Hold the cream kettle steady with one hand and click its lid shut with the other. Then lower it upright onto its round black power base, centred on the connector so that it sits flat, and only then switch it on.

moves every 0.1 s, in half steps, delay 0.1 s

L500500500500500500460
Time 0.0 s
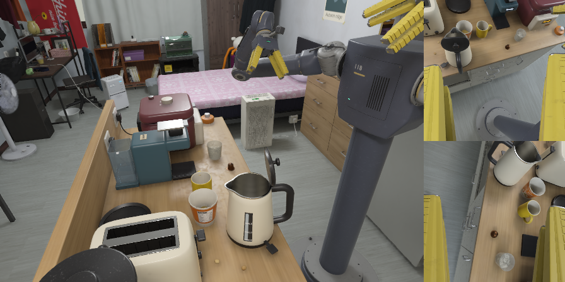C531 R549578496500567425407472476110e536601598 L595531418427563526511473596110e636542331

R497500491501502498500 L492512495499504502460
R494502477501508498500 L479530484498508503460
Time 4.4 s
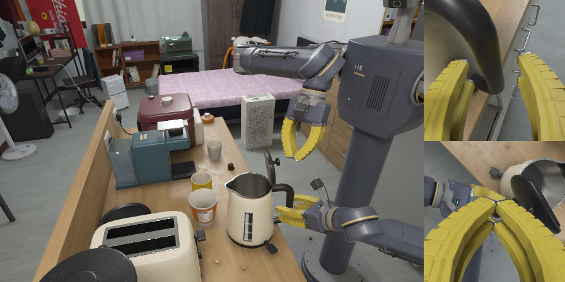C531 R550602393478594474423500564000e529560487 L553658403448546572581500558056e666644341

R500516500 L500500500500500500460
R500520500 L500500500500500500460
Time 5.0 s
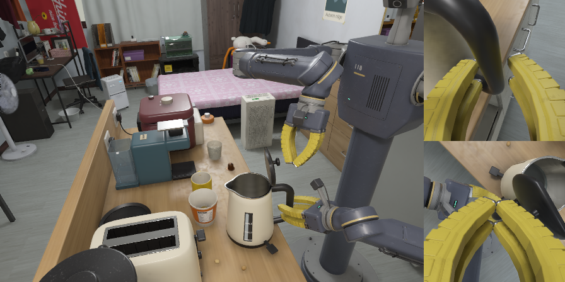C531 R549607393478594474423500564000e528564487 L553658403448546573581500558022e666644341

R454510501
R432512502
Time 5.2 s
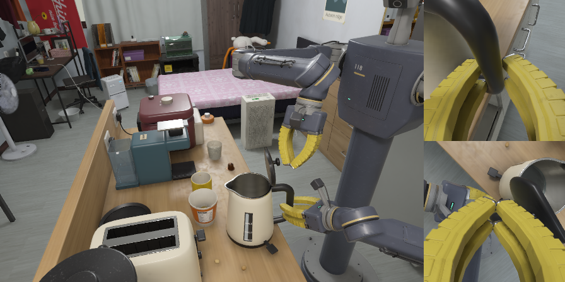C531 R545608393478594474423500564000e527565488 L553658403449546572581500558020e667644341

R421514501
R418516502 L499500502
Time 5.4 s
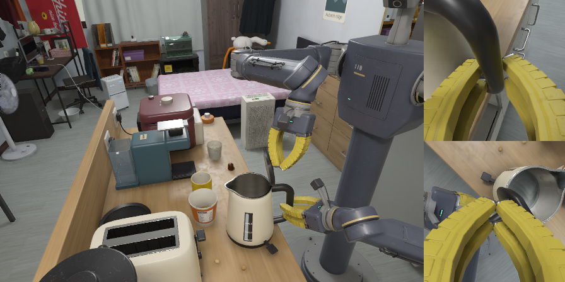C531 R539609393478594474423500564000e526565489 L553658403449546573582500558019e666644340

R418516502e491522518
R421518501
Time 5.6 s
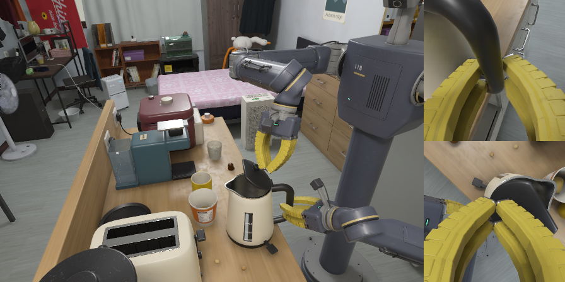C531 R531611393478594474423500564000e525567492 L553658403449546573582499558019e666643340

R423520501
R428524501
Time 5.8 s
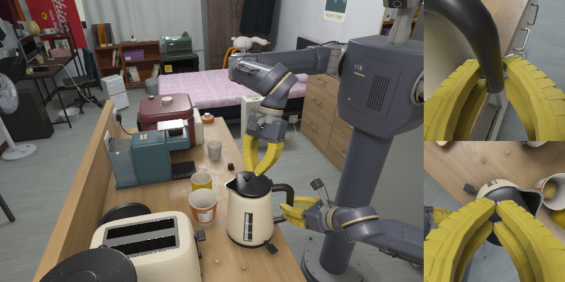C531 R522613393479594474423500564000e524569493 L553658403449546573582499558019e666643340

R438530500
R457538501
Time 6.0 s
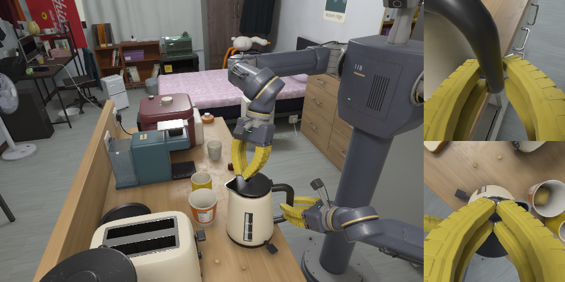C531 R513617393478594474423500564000e524572494 L553658403449546573582499558019e666643340

R476544501
R490546501
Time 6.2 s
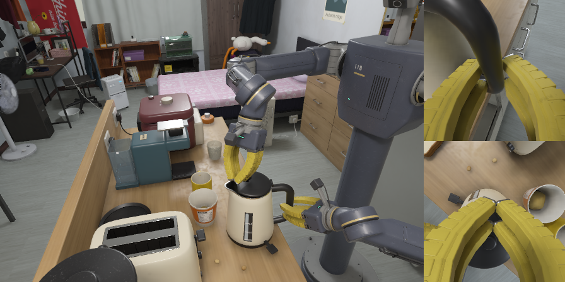C531 R511621393478594474423500564000e524575494 L553658403449546573582499558019e666643340

R497542501
R500534500
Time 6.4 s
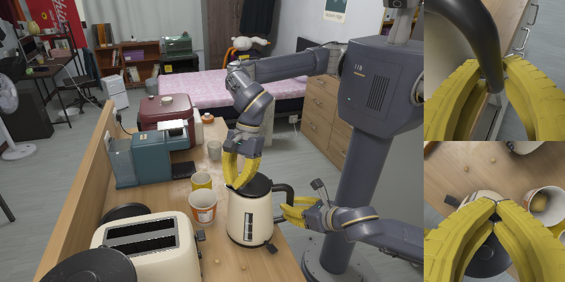C531 R510626393478594474423500564000e523578495 L553658403449546573582499558019e666643340

R500526500
R500532500
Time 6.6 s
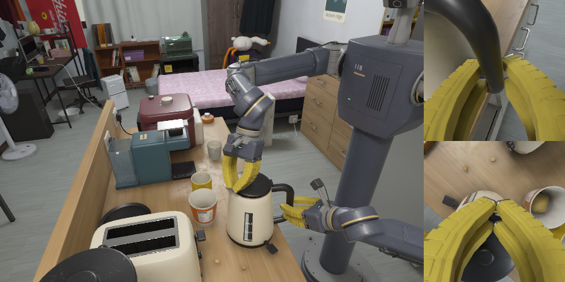C531 R510627393478594473423500564000e523579495 L553658403449546573582499558019e666643340

R500538500
R503540499
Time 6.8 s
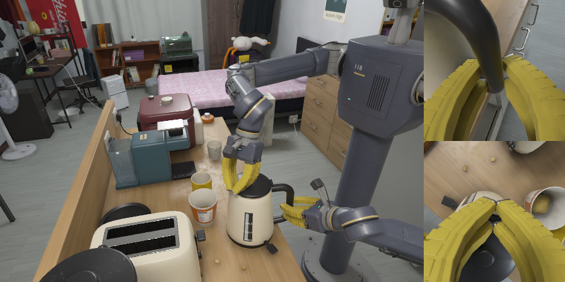C531 R510628393478594473423500564000e523580495 L553658403449546573582499558019e666643340

R503540499
R503520502
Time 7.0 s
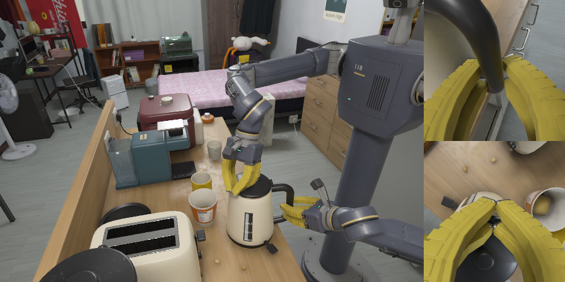C531 R510629393478594473423501563000e523581495 L553658403449546573582499558019e666643340

R503494502
R503468502
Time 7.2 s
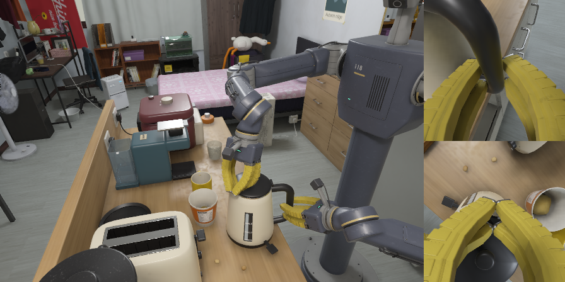C531 R510629393479594473423501564000e523581495 L553658403449546573582499558019e666643340

R502446501
R500440500e502466497
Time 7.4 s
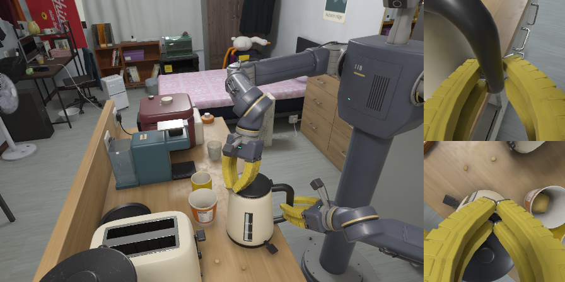C531 R510625393479594474423500564000e523578495 L553658403449546573582499558019e666643340

R500450500
R500474500
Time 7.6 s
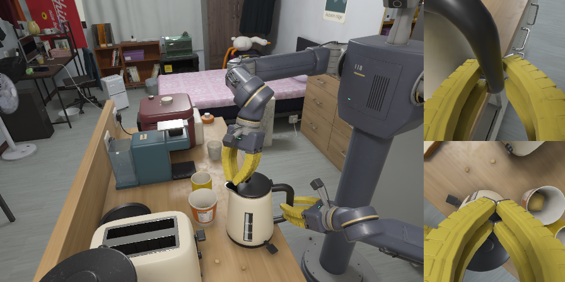C531 R510619393478594474423500564000e524574495 L553658403449546573582499558019e666643340

hold
hold
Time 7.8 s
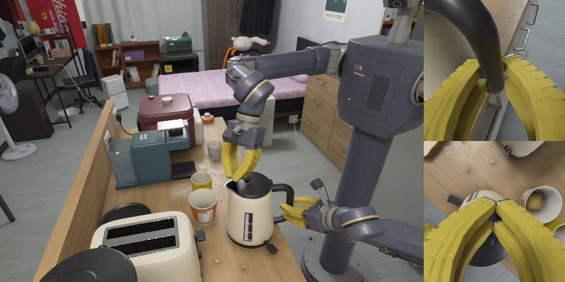C531 R510617393478594474423500564000e524572494 L553658403449546573582499558019e666643340

hold
R515502503496506502540
R532502509491514503540
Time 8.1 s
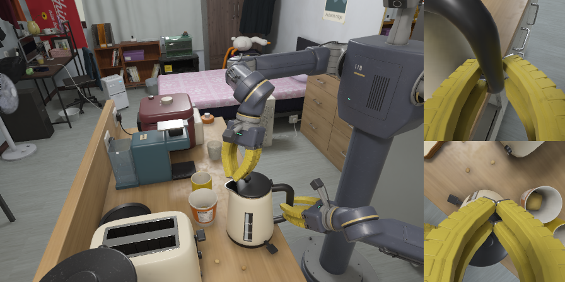C531 R510617393478594473423500564000e524573495 L553658403449546573582499558018e666643340

R550504515487522506540
R559504519484528506540
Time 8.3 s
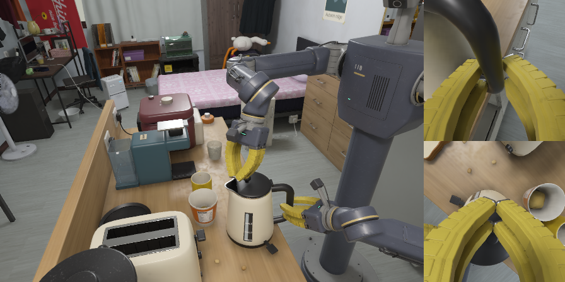C531 R514617394474592471427502569000e522574497 L553658403449546573582499558018e666643340

R567508517482530505540
R569514518482532505531e496498509
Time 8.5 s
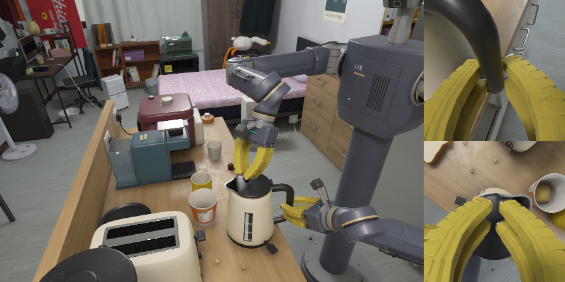C531 R519617396470590469433503574012e522575498 L553658403449546573582499558018e666643340

R571522520481532507500e499478502
R571526520481532507500e504466491
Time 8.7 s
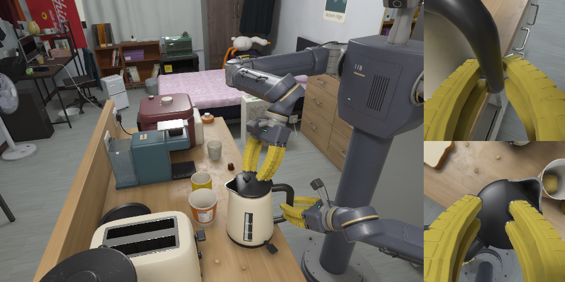C531 R527619398465587467442508581038e522576500 L553658403449546573582499558018e666643340

R571534520481532507500e509464479
R571540520482532505500e516462465
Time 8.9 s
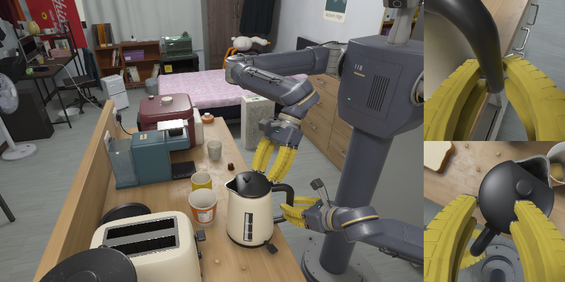C531 R536622401457583464454513588044e523570498 L553658403449546573582499558018e666643340

R571544520482532505500e524458451
R565548518482532505500e532456440
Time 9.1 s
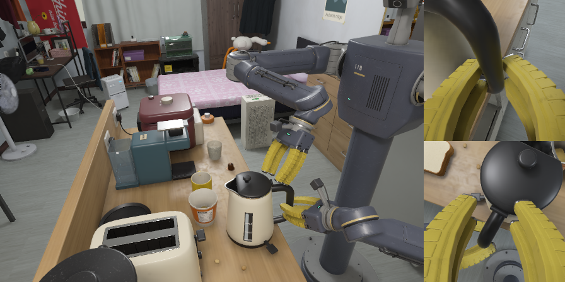C531 R542626402452580464461517590044e523568496 L553658403449546573582499558018e666643340

R542552506485526505500e532470440
R517550492489518502500e527488451
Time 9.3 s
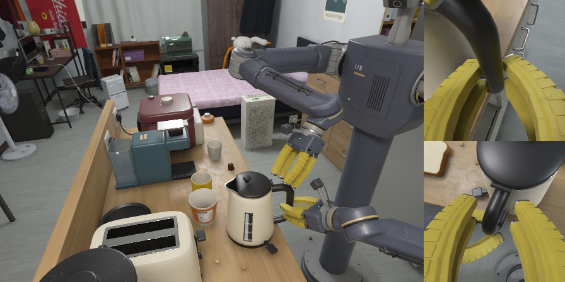C531 R548631404446576465471523593044e527564489 L553658403449546573582499558018e666643340

R494540484494510501500e518494469
R483526482e512492482
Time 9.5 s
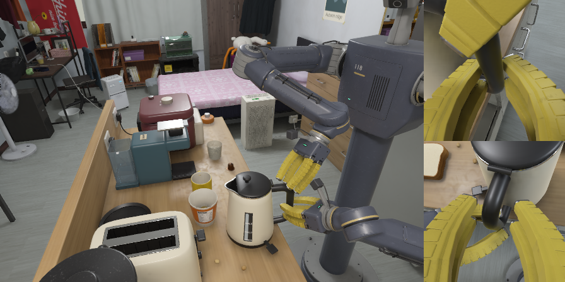C531 R551637403442574465478527594044e531562483 L553658403449546573582499558018e666643340

R486512489e504494493
Re501498498
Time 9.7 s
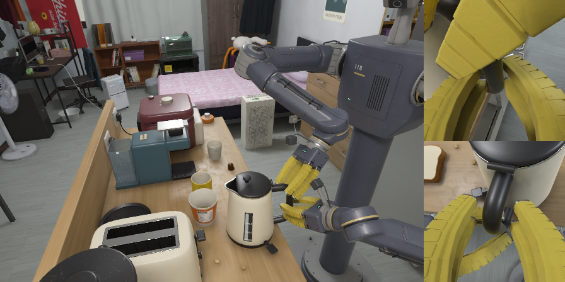C531 R548639401442574466479527594044e531561482 L553658403449546573582499558018e666643340

R500500500
hold
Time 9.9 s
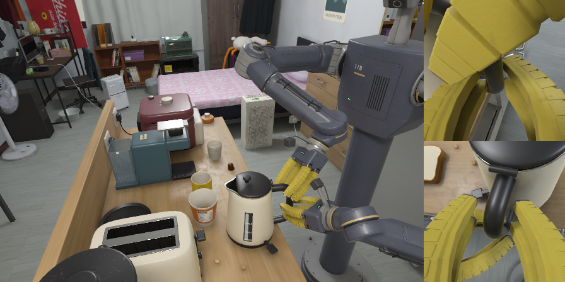C531 R548640401442574466479527594044e531561482 L553658403449546573582499558018e666643340

R500500500500500500460
R500500500500500500460e503492499
R498498499500500500460e504486498
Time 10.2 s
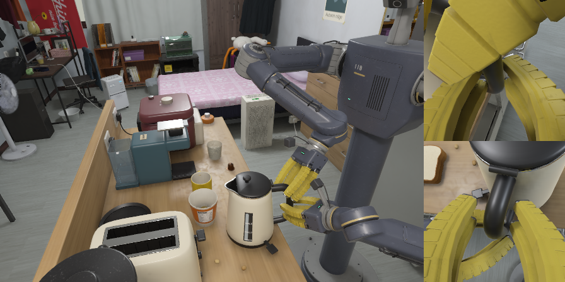C531 R548640401442574466479527594044e531561482 L553658403449546573582499558018e666643340

Re503488499
hold
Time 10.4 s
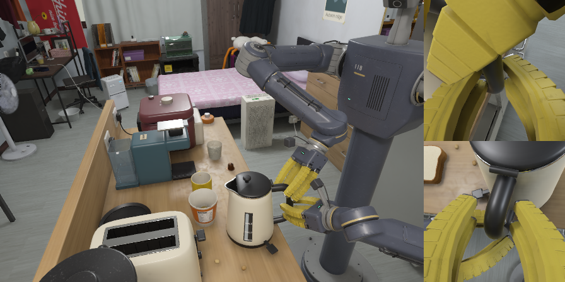C531 R548639401442574466479527594035e532559481 L553658403449546573582499558018e666643340

R500502500500500500465
R501500498
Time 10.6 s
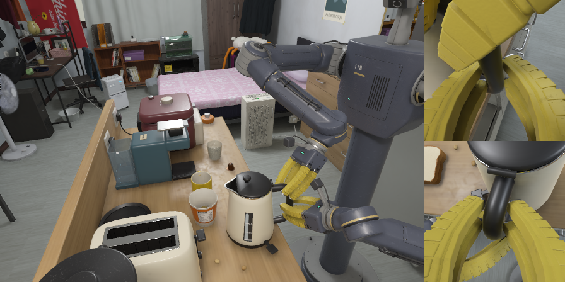C531 R548639402442574466479527594023e532559481 L553658403449546573582499558018e666643340

hold
hold
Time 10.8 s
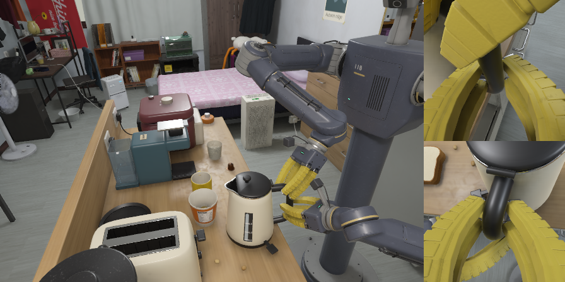C531 R548639402442574466479527594022e532559481 L553658403449546573582499558018e666643340

R502496497e503490499 L494498501
R502490497e507480497 L492492502
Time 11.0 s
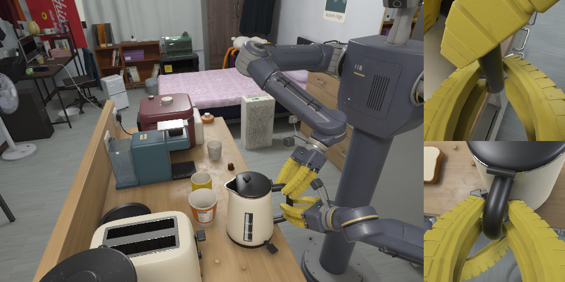C531 R548639402442574466479527594022e532559481 L553658403449546573582499558018e666643340

R502480494e508470498 L487484501
R503470495e510462499 L486474500
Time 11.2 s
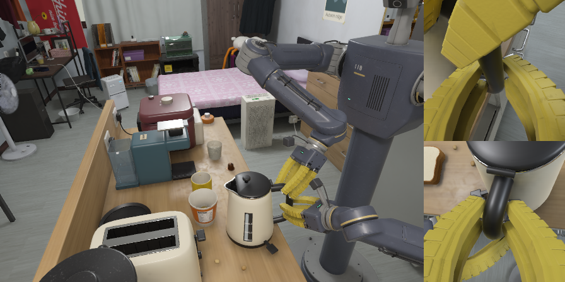C531 R547638402442574467479526594021e533556481 L552657403450547573581498558018e665643340

R508460495e513452499 L487464501
R509456497e511454502 L491458503500500507500
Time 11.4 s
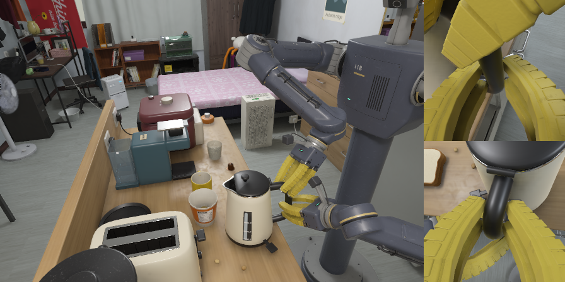C531 R547635401442574467479526594021e534552481 L552654403450547573581498558018e664642339

R511456498e508462505 L491458503
R511458498 L493460503
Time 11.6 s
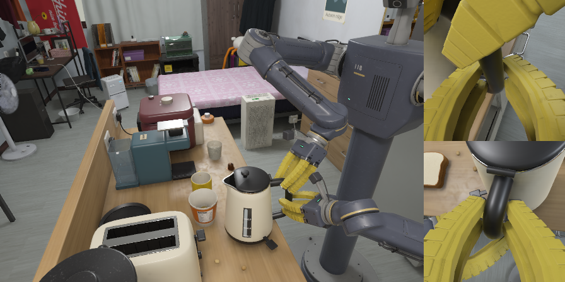C531 R547632402442574467479526594021e534548482 L552650403450547573581498558018e663641339

R512464496 L492468502
R510474495 L492476502
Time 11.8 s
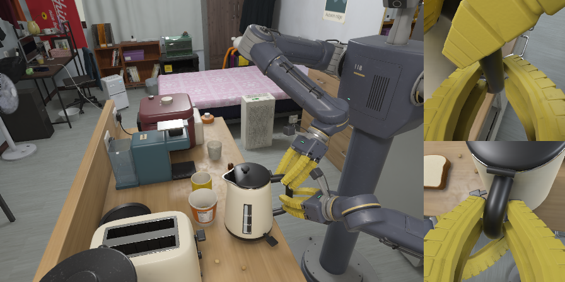C531 R547629402441574467479526594021e535546482 L552647403450547573582498558018e662639338

R510482495 L492486502
hold
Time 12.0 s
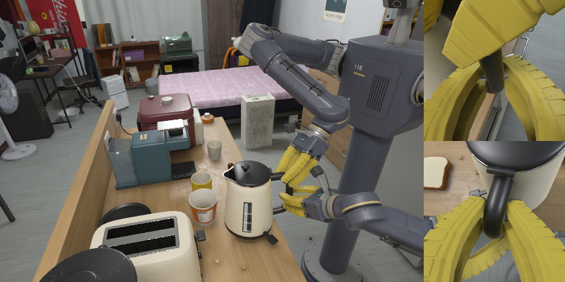C531 R547628402441574467479525594021e535545483 L552646403450547573582498558018e662639338

hold
R511492498
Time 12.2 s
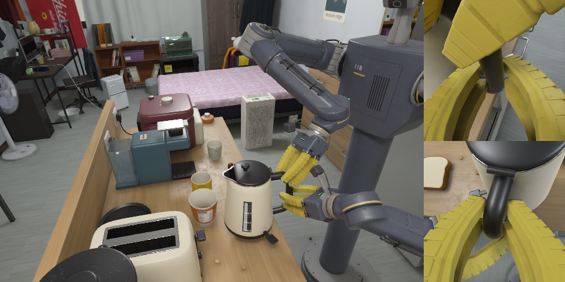C531 R547627401441574467479525594021e535545483 L552646403450547573582498558018e662639338

R511488498497498498500 L493490503
R513472501497494498500 L495474508501494506500
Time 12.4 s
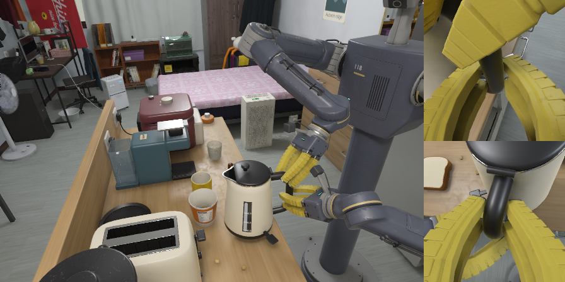C531 R547627402442574467479526594021e535545483 L552646403450547573582498558018e662639338

R513450509497490498500 L493452515500490507500
R512426515496484500500 L490428522500484507500e486496500
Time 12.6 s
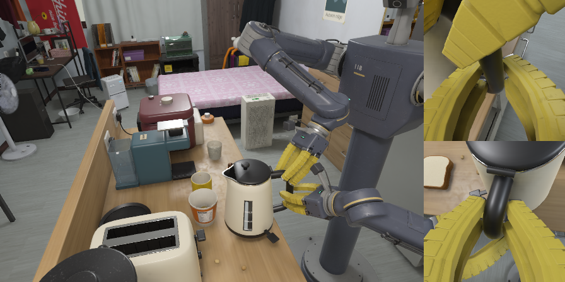C531 R547624403443574465476525594021e534543486 L552642404447547571579498561018e662638337

R504412519497478498500 L483414527500480507500e471494500
R480412527497476498500 L461414534500478507500e441498510
